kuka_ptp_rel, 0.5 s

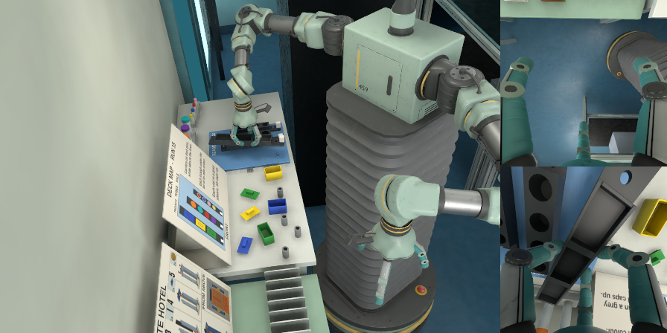R joints 81 79 -110 125 93 -80 29, 322 -391 97, 0 0 -100, 71 70 0, 45, tips 0 -40 147, 21 16 144, -20 16 144. L joints 83 65 -75 105 -133 124 -93, 456 382 270, 0 0 -100, 0 -100 0, 142, tips 0 82 147, 71 -41 147, -71 -41 147. Torso joints 511. Base. Camera 962 723 1136, -36 -64 -67, -81 57 -11

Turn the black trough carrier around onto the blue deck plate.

R: PTP_REL {A1 -5.81, A2 -3.75, A3 1.30, A4 -2.18, A5 -4.96, A6 3.18, A7 -7.05}
R: GRIP(30.9)
R: SET_middle({middle_x -1.0, middle_y 0.0, middle_z 0.0})
L: PTP_REL {A1 -0.25, A2 0.03, A3 0.05, A4 0.06, A5 0.00, A6 -0.24, A7 0.14}
SET_torso({t1 1.7})
